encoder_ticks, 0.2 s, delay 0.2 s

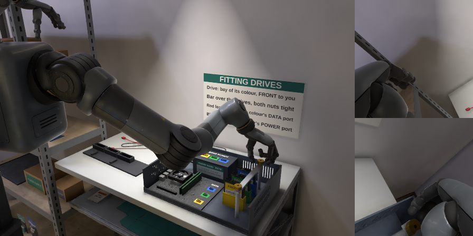R joints 5 52 -5 81 16 -78 81, 499 -636 128, 0 0 -100, 20 -98 0, 35, tips 17 21 123, 26 73 124, 6 73 124, -13 40 66. L joints 55 70 -6 136 72 -101 50, 485 187 591, 26 0 -97, -95 20 -26, 96, tips 17 13 122, 29 -106 123, 6 -107 125, -18 -107 121. Torso joints 743. Base. Camera -485 -655 636, 89 30 -34, 31 -95 -3
2109,2641,1991,2967,2231,1160,2971,35,17,21,123,26,73,124,6,73,124,-13,40,66,2674,2842,1980,3595,2867,903,2621,96,17,13,122,29,-106,123,6,-107,125,-18,-107,121,743,0,0,2048

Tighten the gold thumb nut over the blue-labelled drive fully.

2105,2643,1995,2968,2232,1162,2970,35,17,21,123,26,73,124,6,73,124,-13,40,66,2674,2842,1980,3595,2868,903,2622,96,17,13,122,29,-106,123,6,-107,125,-18,-107,121,743,0,0,2048
